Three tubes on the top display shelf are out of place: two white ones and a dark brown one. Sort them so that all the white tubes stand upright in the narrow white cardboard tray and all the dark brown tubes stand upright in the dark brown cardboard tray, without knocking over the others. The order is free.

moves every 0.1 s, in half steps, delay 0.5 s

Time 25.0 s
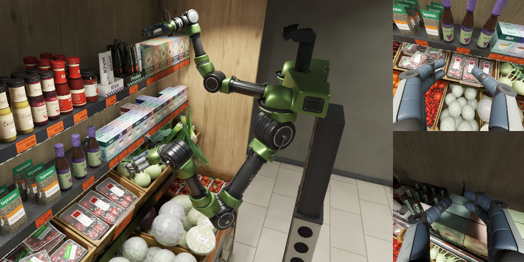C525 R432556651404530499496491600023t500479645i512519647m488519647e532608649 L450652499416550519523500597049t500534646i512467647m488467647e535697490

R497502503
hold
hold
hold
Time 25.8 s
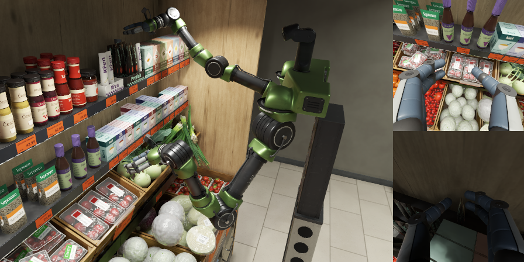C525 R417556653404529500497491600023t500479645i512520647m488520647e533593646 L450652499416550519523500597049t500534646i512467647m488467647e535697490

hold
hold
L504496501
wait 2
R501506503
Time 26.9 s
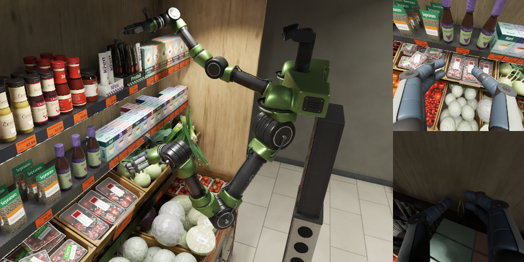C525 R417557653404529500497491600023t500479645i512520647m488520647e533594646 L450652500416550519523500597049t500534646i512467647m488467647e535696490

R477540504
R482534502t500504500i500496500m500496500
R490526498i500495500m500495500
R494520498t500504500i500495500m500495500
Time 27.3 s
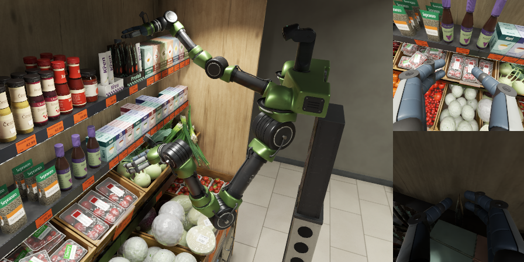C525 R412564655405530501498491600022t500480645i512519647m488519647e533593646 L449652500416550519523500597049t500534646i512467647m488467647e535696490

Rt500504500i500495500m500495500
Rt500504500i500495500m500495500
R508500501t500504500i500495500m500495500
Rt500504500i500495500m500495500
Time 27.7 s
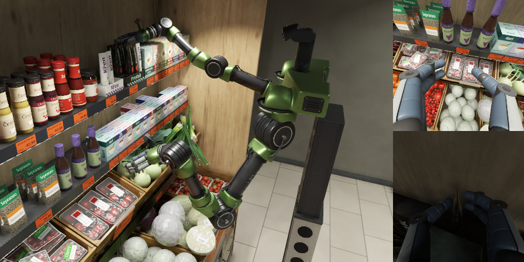C525 R407570656405530501498490599016t500483645i512516647m488516647e533592645 L449652500416550519523500597049t500534646i512467647m488467647e535696490

Rt500502500i500495500m500494500
Ri500499499m500498499
Rt500504498i500497498m500497498
Rt500508496i500496497m500495497
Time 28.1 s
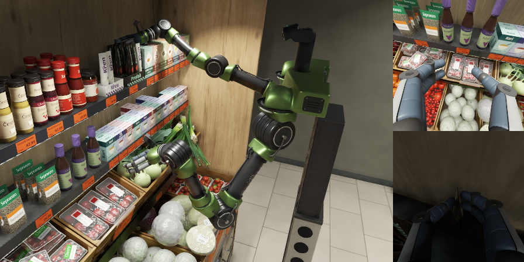C525 R406572655405530501498490599007t500487645i512511647m488511647e533592645 L449652500416550519523500597049t500534646i512467647m488467647e535696490

Rt500509496i500494498m500493497
Ri500494498
hold
hold
R509502499
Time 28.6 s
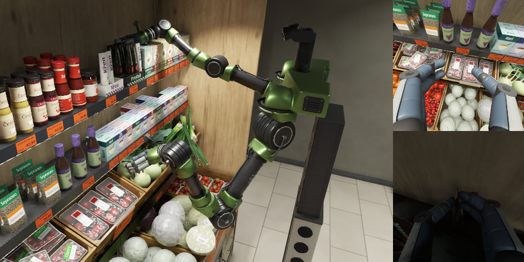C525 R407572655405530501498490599004t500488645i512508646m488509647e533592645 L449652500416550519523500597049t500534646i512467647m488467647e535696490

hold
hold
R508500501
hold
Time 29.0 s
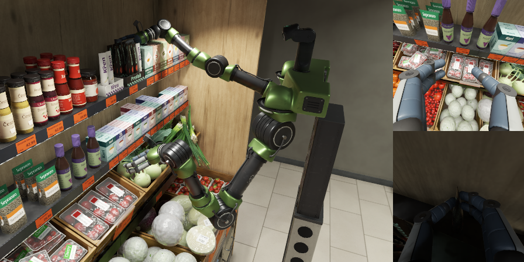C525 R406572655405530501498490599003t500489645i512508646m488509647e533592645 L449652500416550519523500597049t500534646i512467647m488467647e535696490

hold
R506494500498504499500
R504488500497510501500
R498476499499518502500
R496468499499522502500
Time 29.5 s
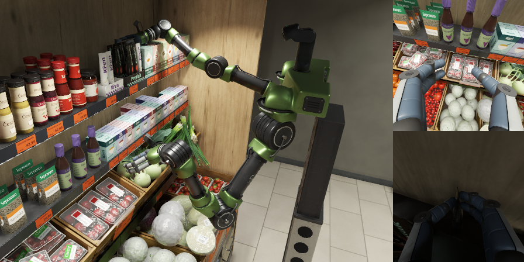C525 R407572655405530501498490599003t500489645i512508646m488509647e532593645 L450652500416550519523500597049t500534646i512467647m488467647e535696490

R496466499499522502500 L504498500
R501474498499518502500
R504484500
hold
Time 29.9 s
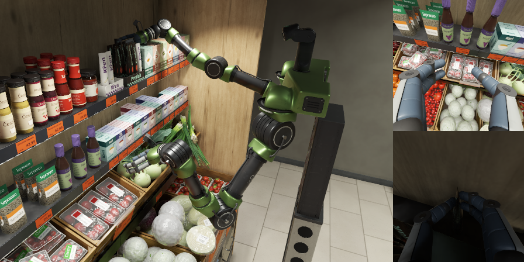C525 R405570656405530508506491599003t500489645i512508646m488509647e532594644 L449652500416550519523500597049t500534646i512467647m488467647e535697490

hold
hold
hold
R505492493500506500500
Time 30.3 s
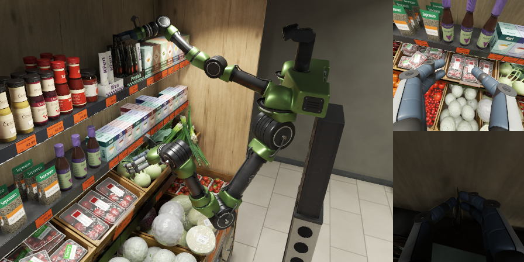C525 R404566655406529517515491598003t500489645i512508646m488509647e531591640 L450652500416550519523500597049t500534646i512467647m488467647e535697490

R502484484500512500500
R497472463502518501500
R492468442501524503500
R489468419502524505500
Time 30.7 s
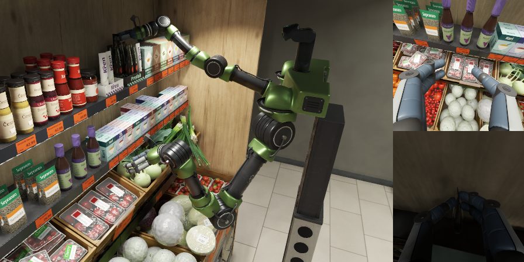C525 R404566656406529517515491598003t500489645i512508646m488509647e531591640 L449652500416550519523500597049t500534646i512467647m488467647e535697490

R489474402502522507500
R491482392504516508500
R493488391503512510500
R498494390503510510500
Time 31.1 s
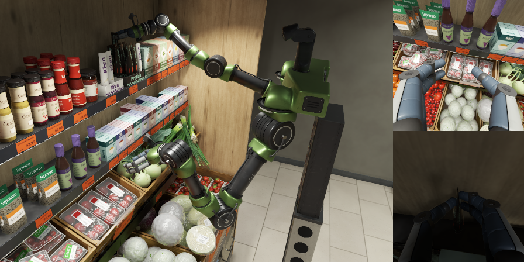C525 R402562651408529527525491596003t500489645i512508646m488509647e530590634 L450652500416550519523500597049t500534646i512467647m488467647e535697490

R502496392503508510500
R509496390504510508500
R515498390502512505500
R529496393500516500500
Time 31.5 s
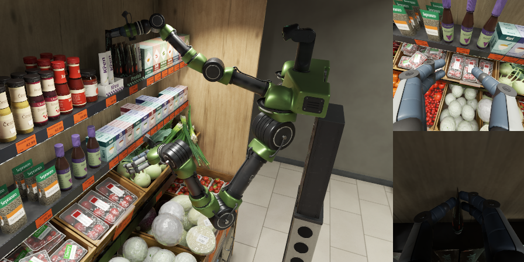C525 R399558629411524538537490592003t500489645i512508646m488509647e527592621 L449652499416550519523500597049t500534646i512467647m488467647e535697490

R541496400498522495500
R555496420493530489500
R566496443490534486500
R570494466488536487500
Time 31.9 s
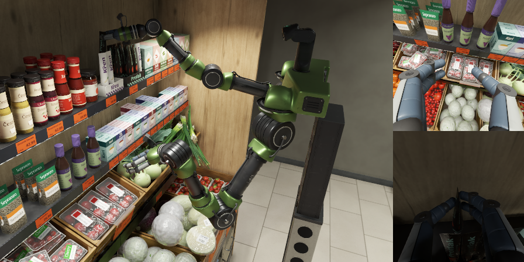C525 R399558612412520544543490590003t500489645i512508646m488509647e526597607 L449652500416550519523500597049t500534646i512467647m488467647e535697490

R568494484490538488500
R564496500491538490500
R559494513494540493500
R551496523498540499500
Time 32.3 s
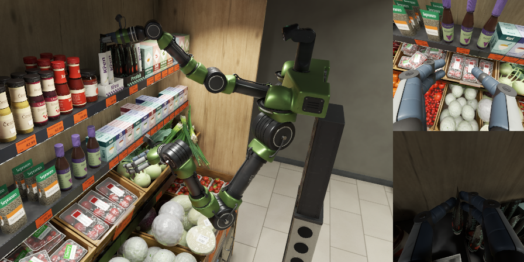C525 R408558595424527559558491581003t500489645i512508647m488509647e528595593 L449652499416550519523500597049t500534646i512467647m488467647e535697490

R543496529504540501500
R535500528507534505500
R527498525507526505500
R519498518
